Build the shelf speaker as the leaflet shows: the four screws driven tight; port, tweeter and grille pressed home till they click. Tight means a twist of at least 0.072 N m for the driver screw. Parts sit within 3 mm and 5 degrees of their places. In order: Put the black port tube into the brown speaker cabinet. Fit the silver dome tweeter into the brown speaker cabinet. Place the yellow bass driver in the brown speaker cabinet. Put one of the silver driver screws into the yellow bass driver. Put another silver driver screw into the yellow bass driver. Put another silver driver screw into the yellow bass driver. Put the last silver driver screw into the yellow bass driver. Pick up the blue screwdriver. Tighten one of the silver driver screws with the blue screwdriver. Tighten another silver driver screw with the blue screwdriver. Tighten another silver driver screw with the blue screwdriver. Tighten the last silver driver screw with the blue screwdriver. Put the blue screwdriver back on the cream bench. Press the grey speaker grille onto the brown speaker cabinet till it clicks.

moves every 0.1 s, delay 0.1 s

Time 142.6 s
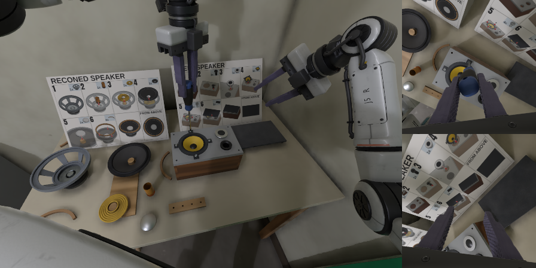C545 R551577366462577551562562451056e580571273 L490568355500600500571500571033e428506312 E518546

L499503501500553501500e499505502
L499503501500554501500
L499503501500554501500
L499503501500553501500
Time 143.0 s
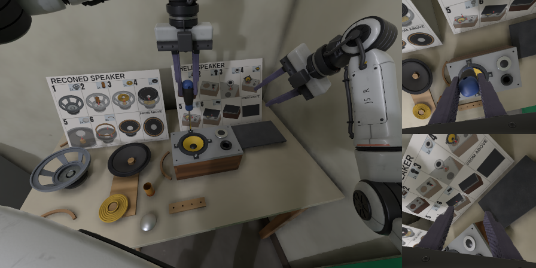C545 R551577366462577551562562451056e580571273 L490568355500600501600500500033e428509313 E518546

L499503501500553500500
L499503501500554500500
L499503501500554500500
L499503501500553500500e498504501
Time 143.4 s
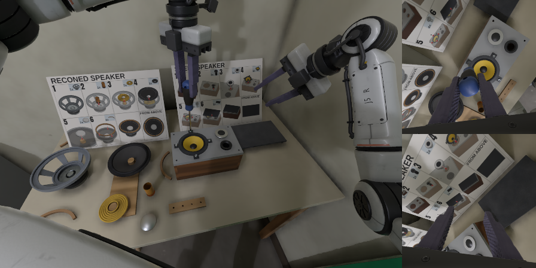C545 R551577366462577551562562451056e580571273 L490568355500600501569500428033e427512314 E518546

L499503501500553501500
L500503501500553501500
L500503501500554500500
L499503501500554500500
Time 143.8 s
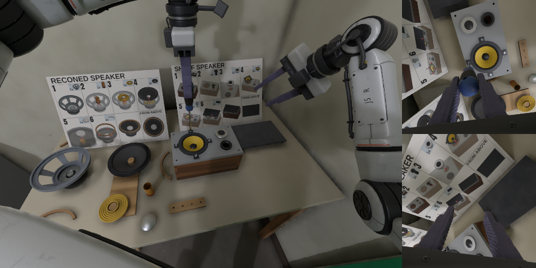C545 R551577366462577551562562451056e580571273 L490568355500600500497500400033e427514315 E518546

L500503501500553500500
L500503501500553500500
L500503500500554500500e499504501
L500503500500554500500
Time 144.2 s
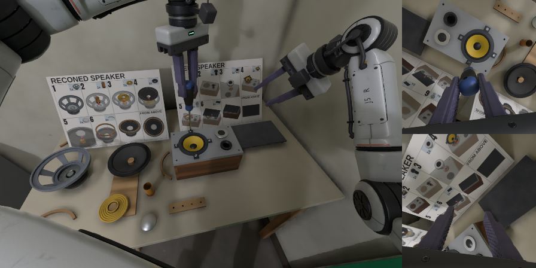C545 R551577366462577551562562451056e580571273 L490568355500600500426500433033e427516316 E518546

L500503500500553500500
L500503501500553500500
L500503501500554500500
L500503501500554500500e500503501
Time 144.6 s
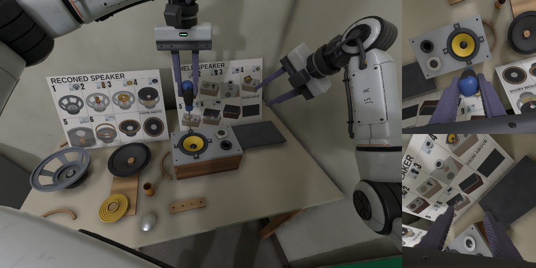C545 R551577366462577551562562451056e580571273 L490568355500600500400500507033e428518316 E518546

L500503500500550500500
L500503500500531500500
L500503500500511500500
hold
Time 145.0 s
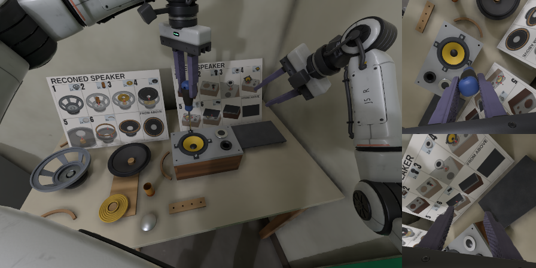C545 R551577366462577551562562451056e580571273 L490568355500600500425500567033e428519317 E518546

hold
L500500501
L500498501500497500500
L500498500500479500500
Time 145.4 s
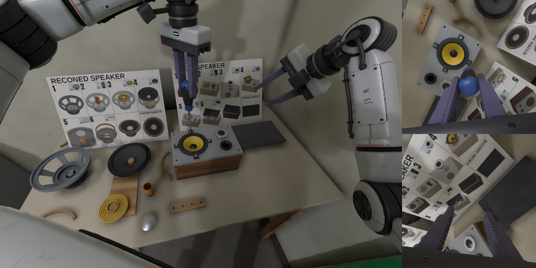C545 R551577366462578551562562451056e580571273 L489568355500600500426500567033e428519317 E518546

L500498500500458500500
L500499500500449500500
L500500500500448500500e499494498
L500500500500448500500
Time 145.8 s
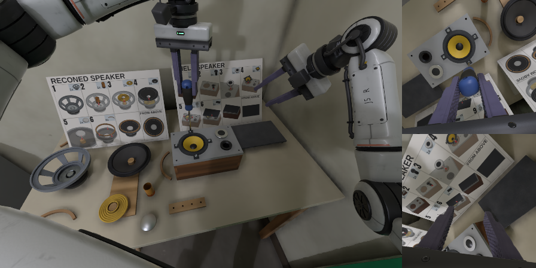C545 R551577366462578551562562451056e580571273 L489567355500600500401500512033e428518316 E518546

L500499500500448500500
L500500500500448500500
L501500500500448500500
L500500500501448500500e498494497
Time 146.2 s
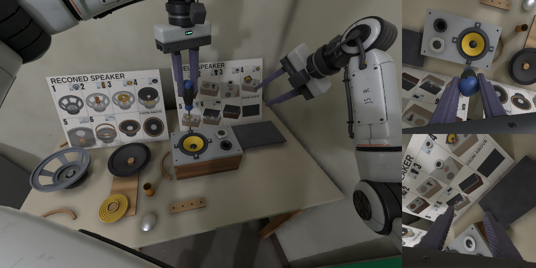C545 R551577366462578551562562451056e580571273 L489567355500600500422500437033e428516316 E518546

L500500500501447500500
L500499500501447500500
L500500501500448500500
L500500500500448500500
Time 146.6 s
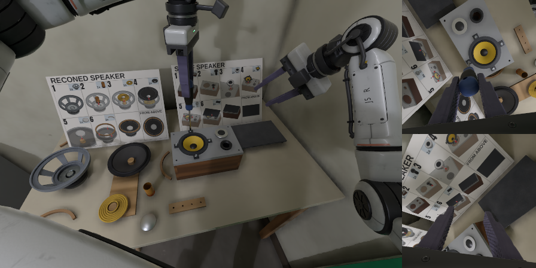C545 R551577366462578551562562451056e580571273 L490567355500600500492500400033e427514315 E518546

L500500500501448500500e499492497
L500499500501448500500
L499500500501447500500
L500500500500447500500
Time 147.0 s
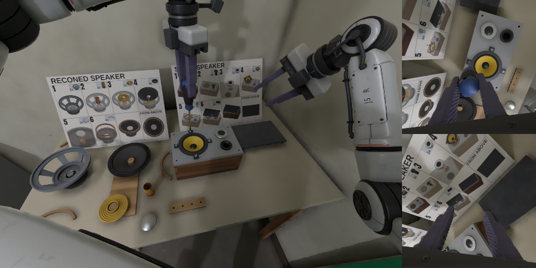C545 R551577366462577551562562451056e580571273 L490567355500600501566500425033e427511314 E518546

L500500501500448500500
L500500500500448500500e502492497
L499500500501448500500
L499499500501448500500
